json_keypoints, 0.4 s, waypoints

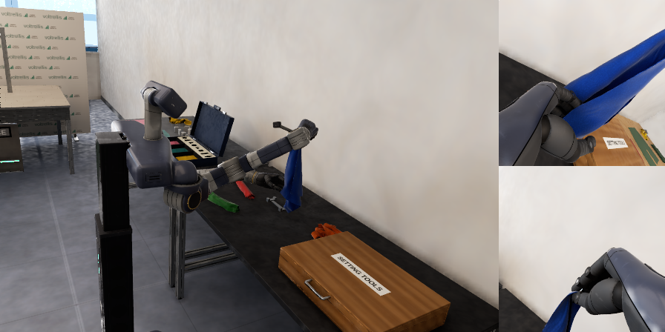R 652 -31 1342, 36 67 -65, 65 32 69, 0, tips 14 40 125, 21 51 126, 4 48 126, -13 47 121, -28 48 110. L 607 6 1092, 0 -100 -9, -100 0 0, 31, tips 15 -24 124, 21 -70 125, 4 -70 126, -13 -70 121, -27 -72 109. Base. Camera -288 -1385 1799, 43 83 -35, 90 -43 8
{"right": {"points": [608.0, -110.9, 1419.7, 645.1, -33.7, 1335.1, 658.1, -27.4, 1349.0], "thumb": [14.4, 40.1, 125.0], "index": [21.1, 50.7, 125.7], "middle": [4.0, 47.9, 126.0], "ring": [-12.6, 47.0, 121.2], "little": [-28.0, 48.4, 109.5]}, "left": {"points": [607.2, 125.4, 1103.2, 581.7, 5.9, 1092.2, 632.8, 5.9, 1092.3], "thumb": [15.0, -24.0, 124.2], "index": [21.2, -69.9, 125.1], "middle": [4.1, -70.2, 125.6], "ring": [-12.9, -69.9, 121.1], "little": [-27.5, -72.2, 108.9]}, "base": [0.0, 0.0, 0.000]}

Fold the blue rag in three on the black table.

{"right": {"points": [608.0, -110.9, 1419.5, 645.1, -33.6, 1335.0, 658.1, -27.3, 1348.8], "thumb": [17.6, 62.9, 115.4], "index": [19.6, 37.1, 119.9], "middle": [4.7, 40.8, 122.2], "ring": [-12.5, 47.2, 121.6], "little": [-27.9, 48.4, 109.5]}, "left": {"points": [606.7, 125.7, 1101.4, 581.1, 6.2, 1090.4, 632.2, 6.2, 1090.4], "thumb": [15.2, -24.1, 124.3], "index": [21.2, -70.4, 125.6], "middle": [4.1, -70.4, 125.7], "ring": [-12.9, -69.9, 121.2], "little": [-27.4, -72.1, 108.9]}, "base": [0.0, 0.2, 0.000]}
